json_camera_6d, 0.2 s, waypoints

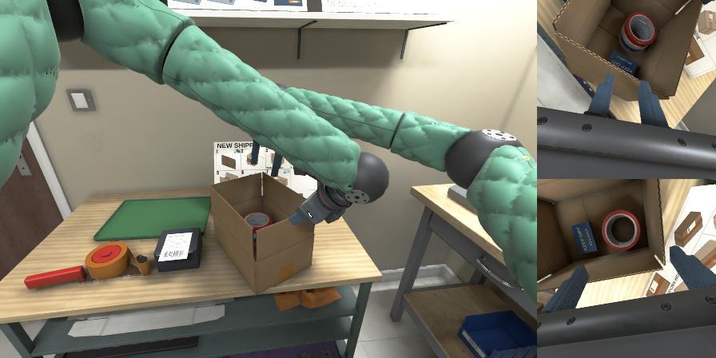R -15 -40 785, -18 93 31, -56 -36 74, 108. L 75 85 587, -39 42 82, 67 -49 56, 32. Base. Camera 572, 0 -90 -44
{"right": {"position": [-0.015, -0.040, 0.785], "rotation": [-0.806, 0.043, -0.590, -0.564, -0.359, 0.744], "gripper": 0.108}, "left": {"position": [0.075, 0.085, 0.587], "rotation": [-0.635, -0.767, 0.090, 0.669, -0.488, 0.561], "gripper": 0.032}, "base": [0.000, 0.000, 0.000]}

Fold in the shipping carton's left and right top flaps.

{"right": {"position": [-0.062, -0.036, 0.773], "rotation": [-0.826, 0.238, -0.511, -0.564, -0.361, 0.743], "gripper": 0.108}, "left": {"position": [0.084, 0.126, 0.583], "rotation": [-0.355, -0.928, 0.115, 0.827, -0.254, 0.502], "gripper": 0.032}, "base": [0.000, 0.000, 0.001]}
